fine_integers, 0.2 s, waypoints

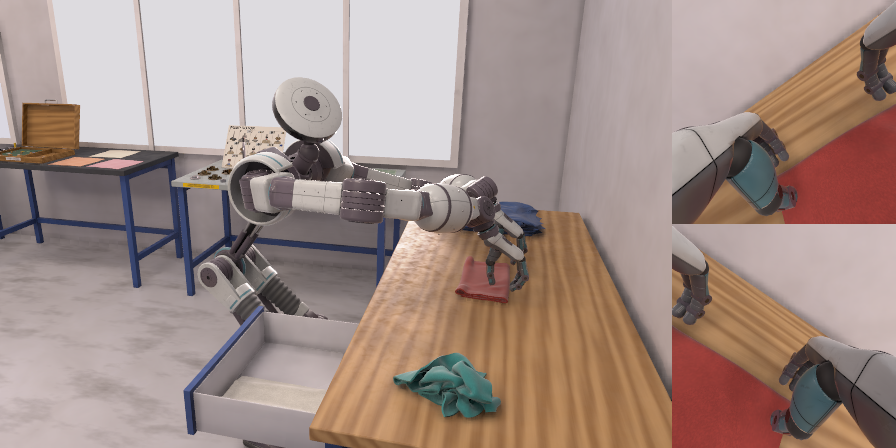R 858 -21 858, -9 -2 -100, 99 12 -9, 43, tips 21 26 153, 30 90 154, 6 90 154. L 834 202 857, -8 0 -100, -99 -11 8, 44, tips 21 -26 153, 30 -90 154, 6 -90 155. Base. Camera 1018 -1728 1587, -38 87 -31, 92 40 0
85770,-2083,85753,-20515,-23050,1066,4323,2147,2624,15308,3010,8995,15439,574,8979,15425,83353,20203,85664,22951,-20562,-942,4352,2130,-2614,15316,2985,-8984,15435,568,-9027,15479,0,0,0

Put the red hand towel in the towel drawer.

85696,-2016,85153,-20514,-23049,1063,4349,2133,2637,15308,3013,8992,15441,551,9047,15436,83286,20129,85164,22951,-20558,-944,4356,2121,-2627,15315,2988,-8966,15432,564,-9045,15485,-6,1,3
